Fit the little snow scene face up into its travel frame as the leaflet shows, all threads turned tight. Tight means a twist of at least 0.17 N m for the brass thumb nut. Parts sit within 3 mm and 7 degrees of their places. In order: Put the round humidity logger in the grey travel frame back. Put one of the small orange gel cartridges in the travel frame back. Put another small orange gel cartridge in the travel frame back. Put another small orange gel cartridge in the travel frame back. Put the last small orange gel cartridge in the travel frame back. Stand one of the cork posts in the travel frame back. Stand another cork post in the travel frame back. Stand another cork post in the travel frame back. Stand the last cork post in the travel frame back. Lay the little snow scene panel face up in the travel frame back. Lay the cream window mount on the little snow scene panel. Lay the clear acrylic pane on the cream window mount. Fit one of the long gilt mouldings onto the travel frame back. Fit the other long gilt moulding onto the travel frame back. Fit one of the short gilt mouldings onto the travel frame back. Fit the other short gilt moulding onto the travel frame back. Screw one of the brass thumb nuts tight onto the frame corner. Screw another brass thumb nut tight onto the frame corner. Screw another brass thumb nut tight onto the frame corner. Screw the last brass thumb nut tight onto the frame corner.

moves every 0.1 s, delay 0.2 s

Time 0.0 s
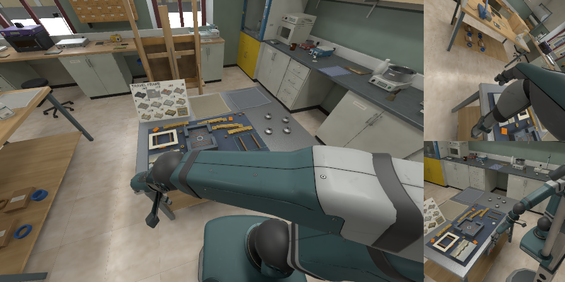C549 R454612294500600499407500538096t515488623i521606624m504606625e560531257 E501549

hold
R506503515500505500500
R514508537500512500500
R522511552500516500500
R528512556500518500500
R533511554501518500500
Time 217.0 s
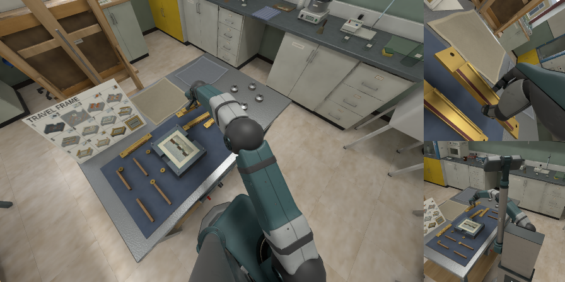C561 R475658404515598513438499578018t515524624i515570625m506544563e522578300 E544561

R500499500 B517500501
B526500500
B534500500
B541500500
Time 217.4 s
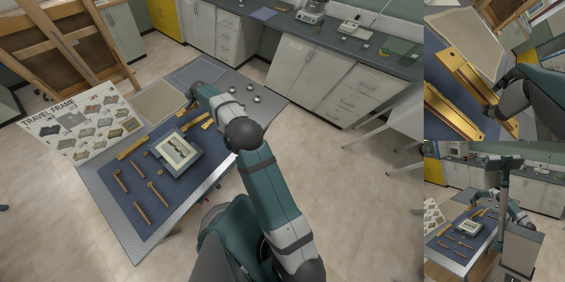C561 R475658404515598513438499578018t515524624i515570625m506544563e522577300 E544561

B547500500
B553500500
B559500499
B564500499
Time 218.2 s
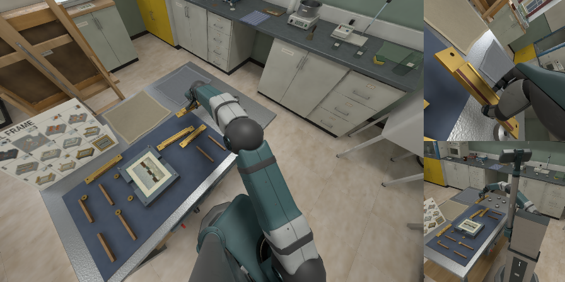C561 R475658404515598513438499578018t515524624i515570625m506544563e519577297 E544561

B571500499
B570500500
B568500500
B564500499
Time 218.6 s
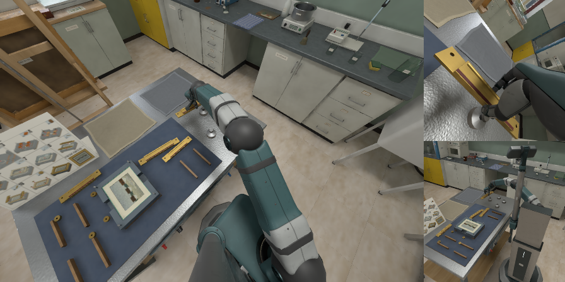C561 R475658404515598513438499578018t515524624i515570625m506544563e519578297 E544561

B560500499
B554500499
B548500500
B541500500
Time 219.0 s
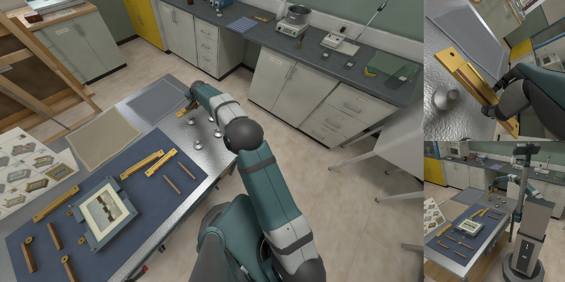C561 R475658403515598513438499578018t515524624i515570625m506544563e521578299 E544561

B534500500
B526500500
B518500500
B510500500
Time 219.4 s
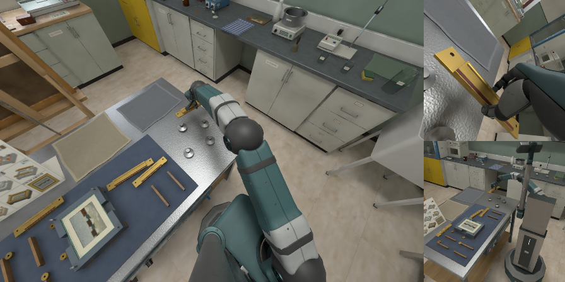C561 R475658403515598513438499578018t515524624i515570625m506544563e521578299 E544561

B503500503
B500500511
B499500523
R499500500 B500500537
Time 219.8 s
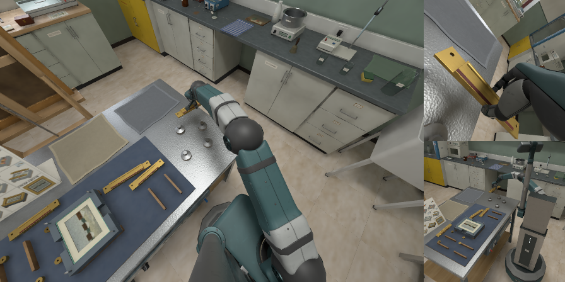C561 R475658404515598513438499578018t515524624i515570625m506544563e522578300 E544561

R499500500 B500500548
R499499499 B500500557
B500500564
R499499499 B500500571
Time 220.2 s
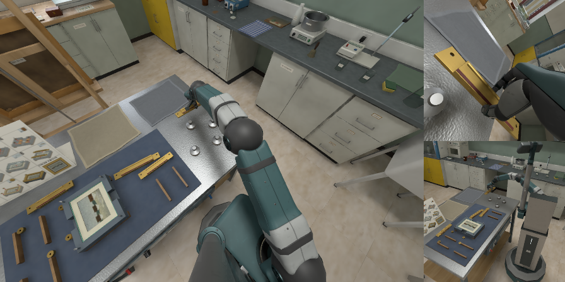C561 R475658403515598513438499578018t515524624i515570625m506544563e522578300 E544561

B500500576
B500500578
B500500577
R501500499500500500500 B500500576
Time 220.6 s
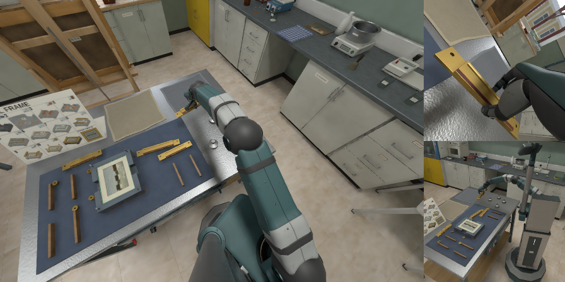C561 R474658403515598513438499578018t515524624i515570625m506544563e524578300 E544561

B500500572
B500500565
B500500557
R501499500t502509498i501491498m500501499 B500500548
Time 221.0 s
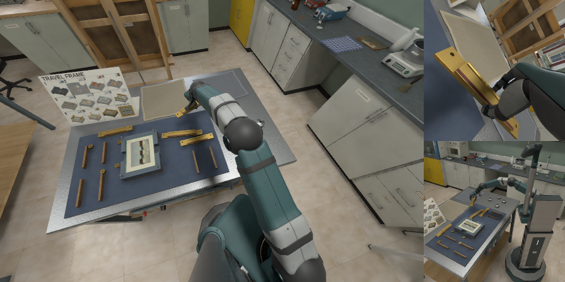C561 R475658403515598513438500578018t515524624i515570625m506544563e522578300 E544561

B500500537
R501499500 B500500525
B500500513
R502499501t500508498
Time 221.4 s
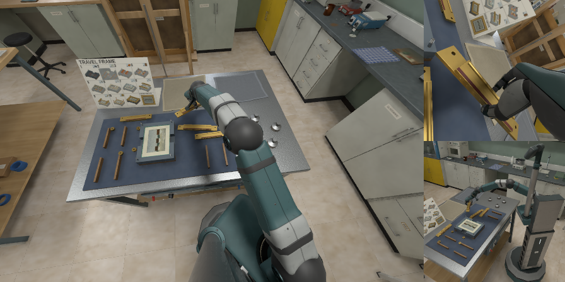C561 R475658403515598513438500578019t516524624i515570625m506545562e522578300 E544561

hold
R500500500
hold
hold
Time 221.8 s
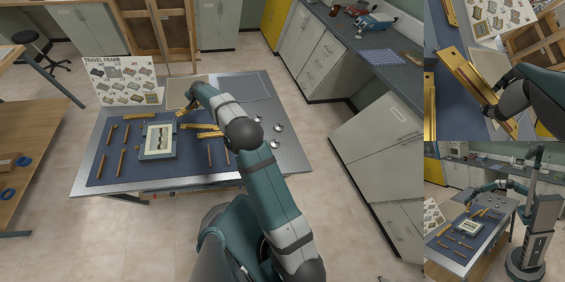C561 R475658404515598513438500578019t516524624i515570625m506545562e522578300 E544561

hold
E511499
E536497
E569494
E596491
Rt499509499 E607490
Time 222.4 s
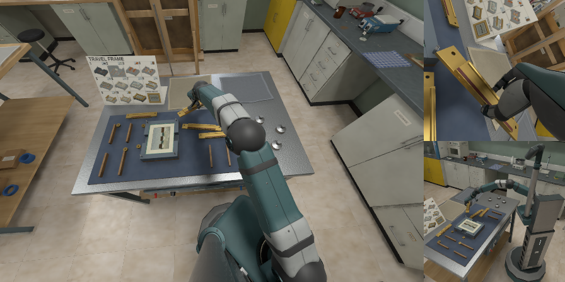C560 R495658405517598511448500585019t516524624i515570625m506545562e529578297 E551560

E595491
E565494
hold
hold
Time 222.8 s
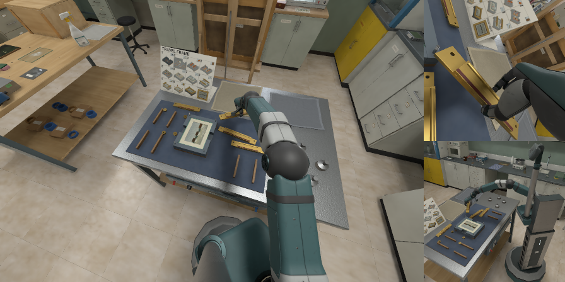C558 R563658393520598503486500599019t515524625i515570625m506545562e551578280 E574558

hold
hold
hold
hold
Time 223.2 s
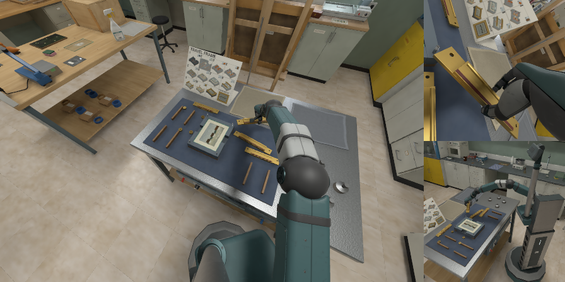C558 R570658390520598502491500600019t515524625i515570625m506545562e553578278 E577558

R487486498501496498500
R472474496502491496500
R457475494503487494500
R449487492504484493500
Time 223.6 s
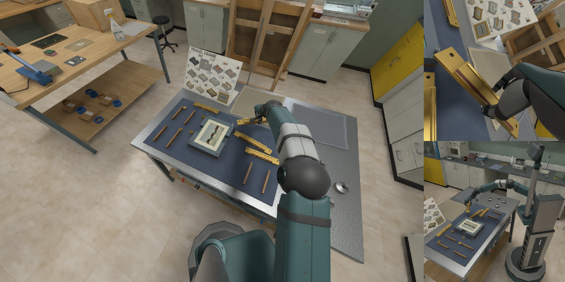C558 R564653389522597505484498599019t515524625i515570625m506545562e550574276 E577558

R446493493504483492500
R445494493504482492500
R444493492505483492500
R444493492505483492500
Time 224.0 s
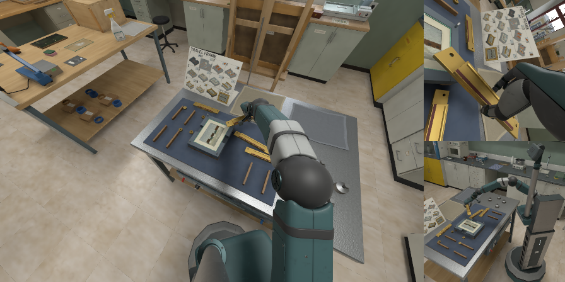C558 R543649387531594517460496592019t515524625i515570625m506545562e541565271 E577558

R444494492505483492500
R444494492506483493500
R445494491506484493500
R445493492506484493500
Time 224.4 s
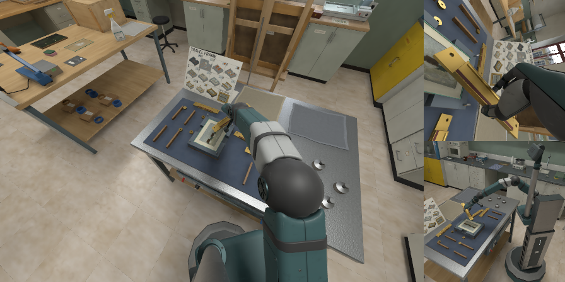C558 R523646385535588531440495580019t515524625i515570625m506545562e532561268 E577558

R445494492506484492500
R445494492507484492500
R445494491507484493500
R447496491507485493500
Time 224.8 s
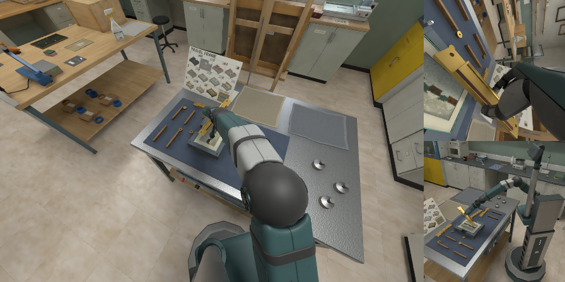C558 R497643382535579550420497561019t515524625i515570625m506545562e523559265 E577558

R459508493506489495500
R472518496504493497500
R486515498502496499500
hold
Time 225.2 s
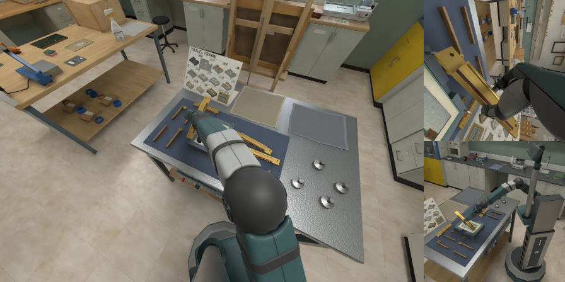C558 R479646380531572562411499546019t515524625i515570625m506545562e516562265 E577558

R499500498500500500500
R500500499t502509498
R500501501499500500500
R501503503497501501500
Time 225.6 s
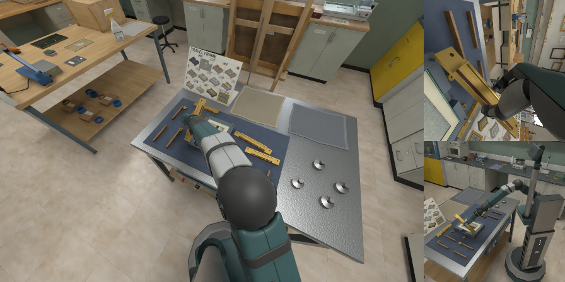C558 R478647380531571563411499545019t515524625i515570625m506545562e516563265 E577558

R502504505495502501500
hold
R500501501
hold
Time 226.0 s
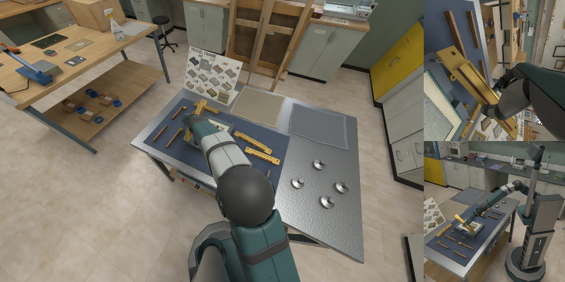C558 R478648381532574559412501547019t516524624i515570625m506545562e515565267 E577558

hold
R500500498502499499500t499508498i501492498
R500500497503497498500i501493499
R500501497t499507499i501494499
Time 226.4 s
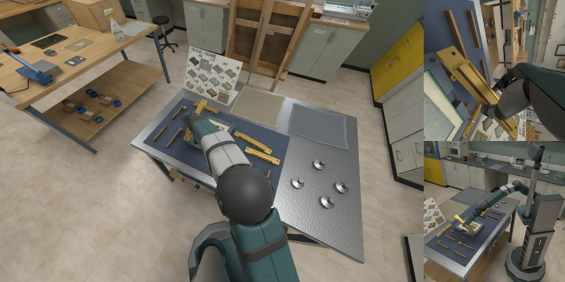C558 R478649381532574560411501546019t516524624i515570625m506545562e515564266 E577558

R501503499501499499500m500500501
R502507503501500500500t500506499
R504510507502500500500
R504512508502500499500i500494499m500499501
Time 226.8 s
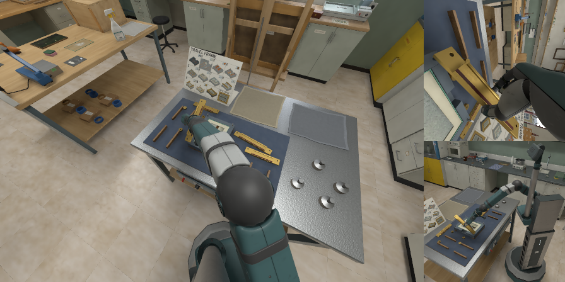C558 R478650381532572562410501544019t515524624i515570625m506545563e515565267 E577558

R503513507
R503515505501500499500m500500501
R503514505m500500501
R502514504502500500500
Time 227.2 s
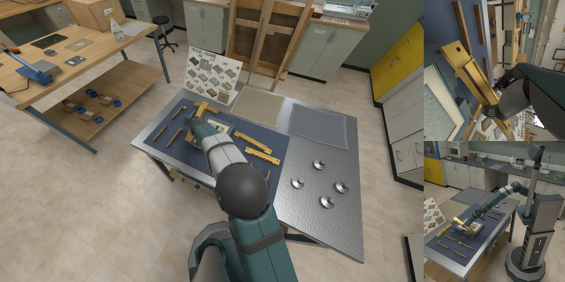C558 R480656384533570563410502544019t515524624i515571625m506544564e515570270 E577558

R502514504
R502515503
R501514502
R501510500
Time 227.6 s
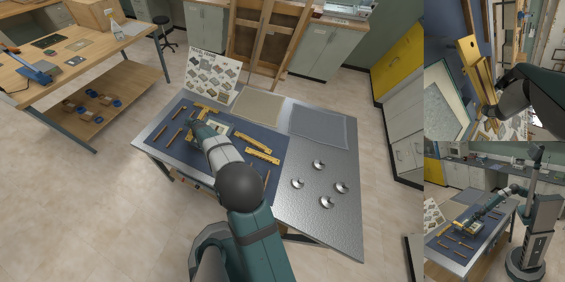C558 R481662386533569564411501545019t515524624i515571625m506544565e515574272 E577558

hold
hold
hold
R500497500
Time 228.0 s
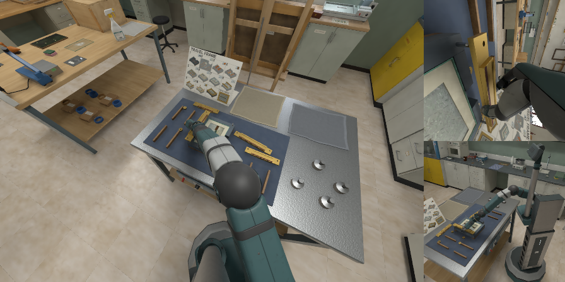C558 R481665386533569565411501545019t515524624i515571625m506544565e515576273 E577558

R501492499501500499500
R505490497
R508491496502500499500
R506494497
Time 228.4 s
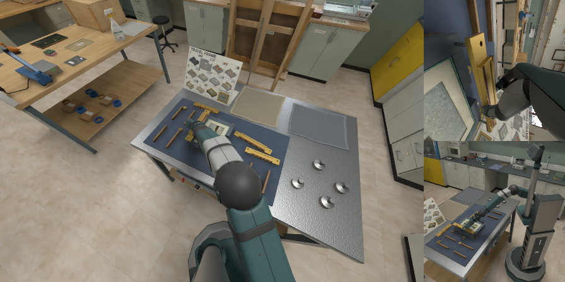C558 R482662386533568565410501544019t515524624i515571625m506544565e515574272 E577558

hold
hold
hold
R500499498500500501500t501509498i502491498
R499499497501501501500t501510498i502490498m500500499
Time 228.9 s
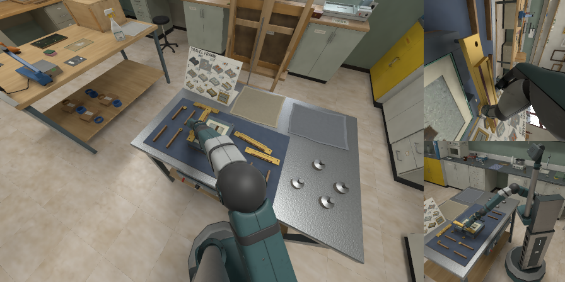C558 R483661385534567566410501544019t515524624i515571625m506544565e516572271 E577558

Ri501489498
Rt501510498m500501499
R500502500500500500500m500501499
R500504500
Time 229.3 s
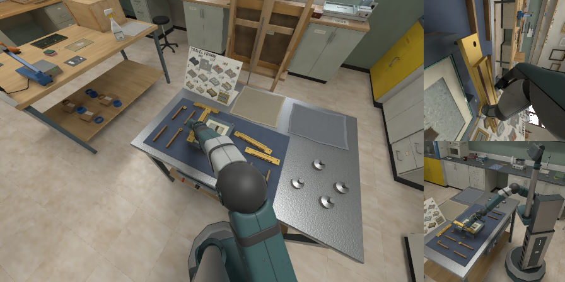C558 R483661384533567566411500545018t515524624i515570625m506545564e516571271 E577558

R500506500
R501508500
R501509501
R501508501
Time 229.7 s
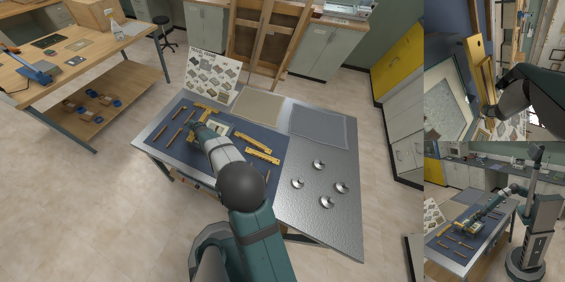C558 R483663385533567566411500545019t515524624i515570625m506545563e516573272 E577558

R500505500
hold
hold
hold
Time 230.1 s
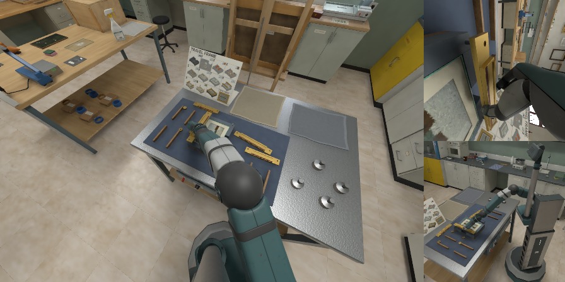C558 R483666385533567566411500545019t515524624i515570625m506545563e515575273 E577558

R501501500
R501502500499500500500
R500503500
R500503500
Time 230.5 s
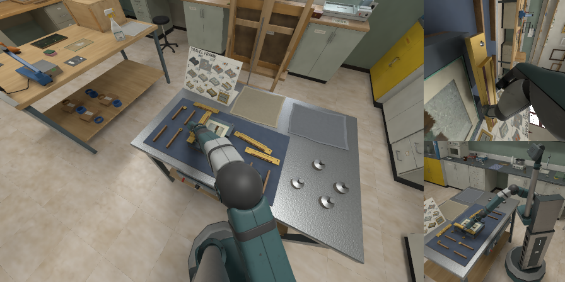C558 R483667385533567566411500545019t515524624i515570625m506545563e515575273 E577558

hold
hold
hold
R500500501
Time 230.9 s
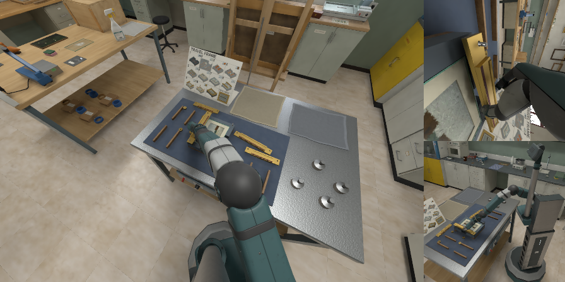C558 R483667385533568566411500545019t515524624i515570625m506545563e515576273 E577558

R500501501
R500502500
R500503499
R501503499
R502503500
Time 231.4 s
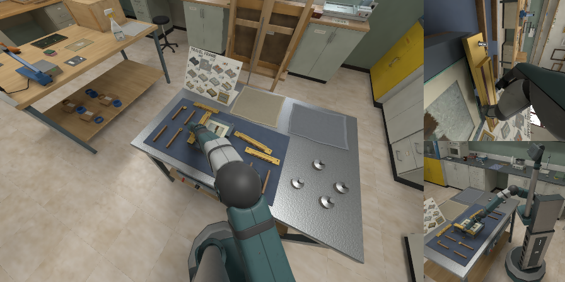C558 R483668385533568566411500545019t515524624i515570625m506545563e515576274 E577558

R502503501
R500503501500500500500t500511498i502490498
R499504501
R499504501
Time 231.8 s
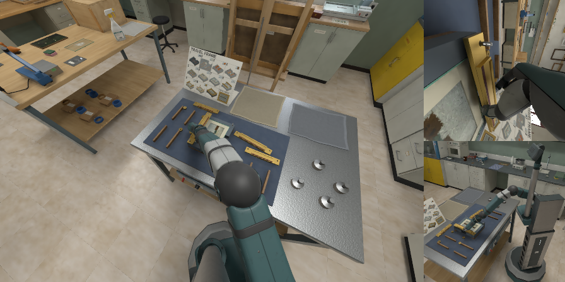C558 R483670385533568566411500545019t515524624i515570625m506545563e515577274 E577558

R500504500
R500504499
hold
Rt500508498i501492498
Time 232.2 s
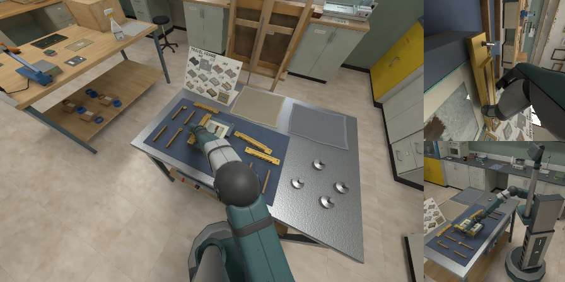C558 R483671385533568566411500545019t515524625i516570625m506545563e515579275 E577558

R500501499t500503500i500497500
Rt500499500i500501500
Rt500497500i500503500
Rt500495500i500505500
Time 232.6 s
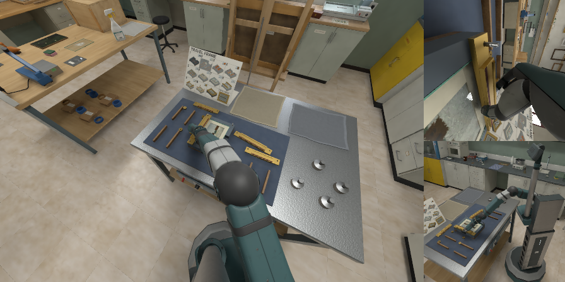C558 R483672385533568566411500545021t515523625i515571626m506545563e515579275 E577558

Rt500494500i500506500m500499505
Rt500496500i500504500m500498507
Rm500498508
Rm500500506
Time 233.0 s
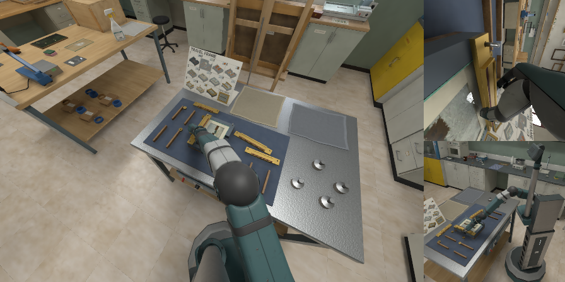C558 R483672385533568566411500545029t515517625i515577625m506544569e515579275 E577558

hold
Rm500500502
hold
Rm500500501
R500498500
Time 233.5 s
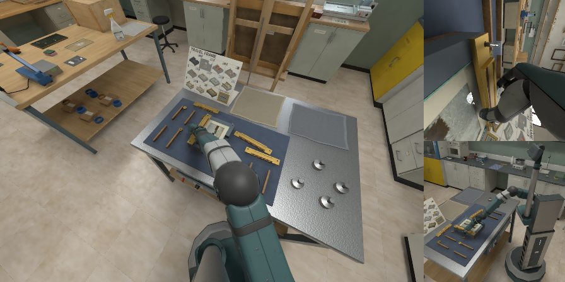C558 R483672385533568566411500545029t515516625i515577625m506543574e515579275 E577558

R500492500
R502484500500501501500t501498500i500502500
R511478498497505505500
R523476496494511509500t500498500
R538487494492517515500
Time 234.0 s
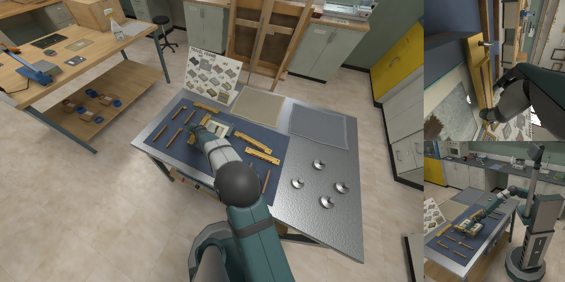C558 R485666385533570564412498548031t515515625i515578625m506544574e516574273 E577558

R548500492490523520500
R553507492489526522500
R554508492490527522500
R555508491491527522500
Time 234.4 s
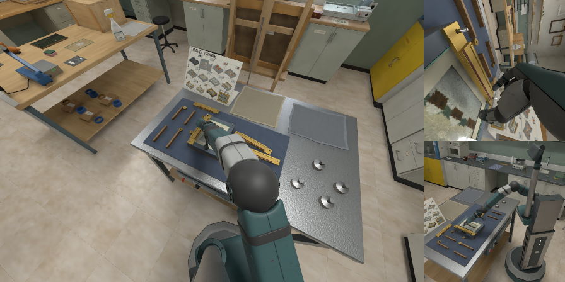C558 R500664381530584546429487570032t515514625i515579625m506544574e525568271 E577558

R555509491492528522500
R555509491493528522500
R555509491494528521500
R555509490494529521500
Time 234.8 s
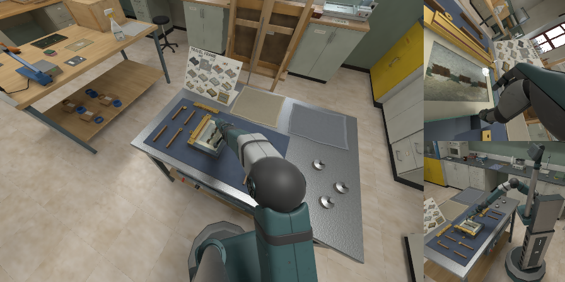C558 R525669376512597523475480595032t515514625i515579625m506544574e535565271 E577558

R555509490495529521500
R554510490496529520500
R554510490496529520500
R553510489497530520500
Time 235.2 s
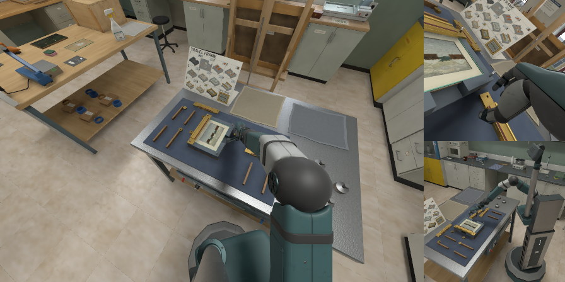C558 R544673372492598516517485598032t515514625i515579625m506544574e545565271 E577558

R550509489498528518500
R532506492499518511500
R513502497
R503500499
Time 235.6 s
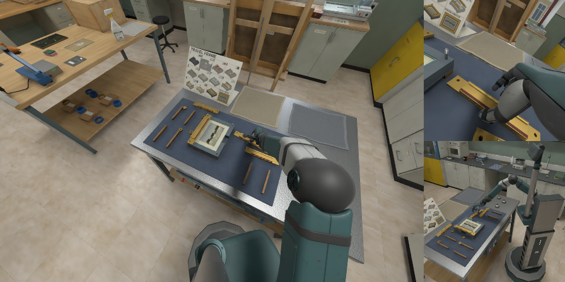C558 R564677368472594520557499582032t515514625i515579625m506544574e553566271 E577558

hold
hold
hold
R499507500
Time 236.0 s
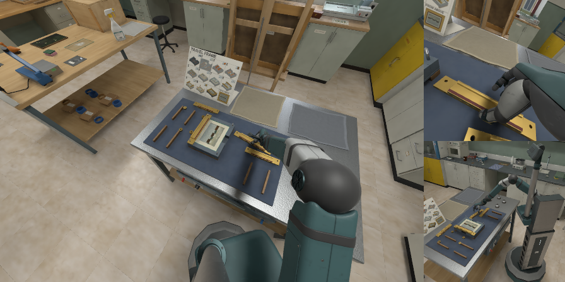C558 R565677368472594520559500581032t515514625i515579625m506544574e554566271 E577558

R499514500
R500516500
R500513500
R500507500
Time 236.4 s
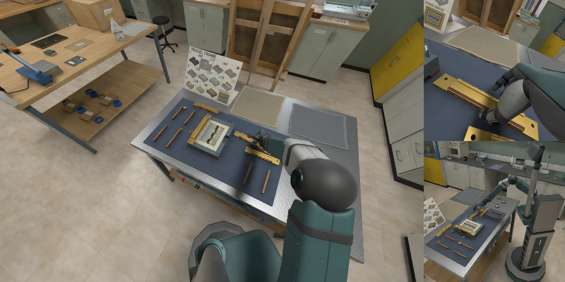C558 R565681368472594520559500581032t515514625i515579625m506544574e554569272 E577558

hold
hold
Rt500506500i500495500
hold
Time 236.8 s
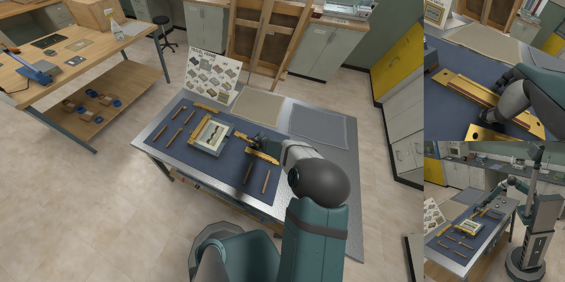C558 R565683368472594520559500581032t515514625i515579625m506544574e554570273 E577558

Rt500506500i500495500
Rt500505500i500495500
Rt500505500i500495500
Rt500505500i500495500
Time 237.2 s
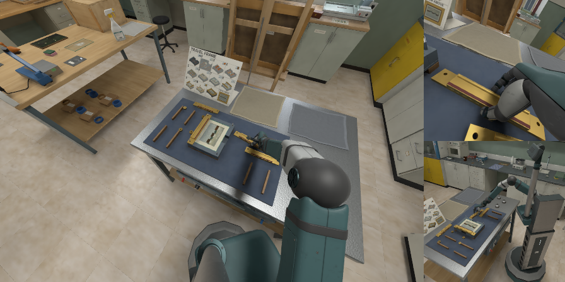C558 R565683368472594520559500581021t515521625i516572625m506544574e554570273 E577558

Rt500501500i500499500
Rt500505499i500496499m500500499
Rt501509498i501492498m500500497
Rt501510498i501491498
Rt501510498i501490498m500500497
Rm500500497
Rm500500497
Rt500510498m500500497
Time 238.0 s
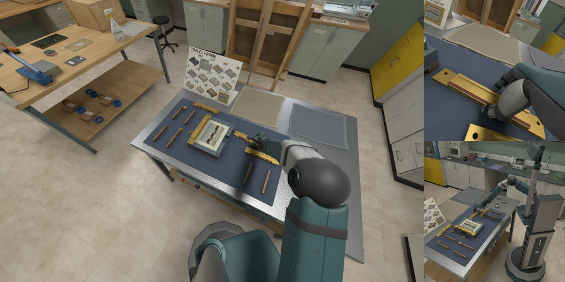C558 R565683368472594520558500581018t515524625i516570625m506544571e554570273 E577558

hold
R500499500m500500497
R500493500
R500484500m500500497
R503473499
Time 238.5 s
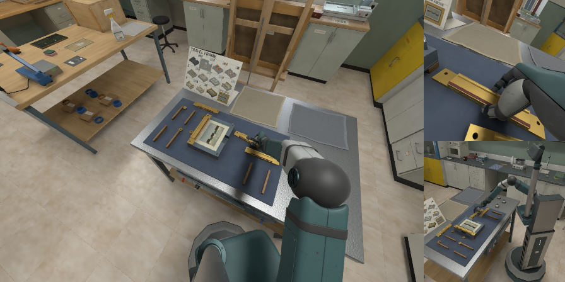C558 R565682368472594520559500581018t515524625i515570625m506544566e554570273 E577558

R508466497500501500500
R520465495500504500500t501510498m500501499
R530468493500505500500
R536469493500506500500
